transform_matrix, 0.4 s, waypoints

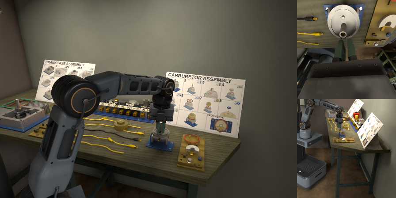R 507 91 112, 1 0 -100, 78 -62 1, 10. Base. Camera 92 -457 514, 50 78 -37, 85 -53 2
matrix: 0.621 0.783 0.007 0.507 0.783 -0.621 0.000 0.091 0.004 0.006 -1.000 0.112; gripper: 0.010
base: 0.000 0.000 0.000

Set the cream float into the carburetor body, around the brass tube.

matrix: 0.694 0.713 0.095 0.563 0.709 -0.701 0.082 0.040 0.125 0.011 -0.992 0.107; gripper: 0.049
base: 0.001 0.000 0.000
